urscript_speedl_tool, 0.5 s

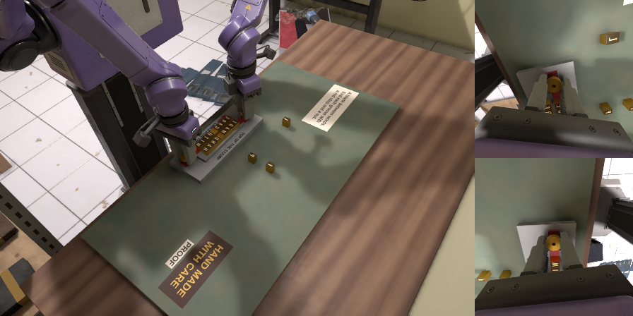R -176 633 556, 0 100 0, -87 0 50, 24. L -30 633 702, 0 100 0, 47 0 -88, 25. Camera 687, -6 76 65, 100 8 0

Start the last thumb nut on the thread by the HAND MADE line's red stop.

speedl(in_tool([0.000, 0.000, 0.001, 0.00, 0.00, 1.98]), a=5) # right
rq_move(219) # right
speedl(in_tool([0.000, 0.000, 0.000, 0.00, 0.00, 2.06]), a=5) # left
rq_move(217) # left
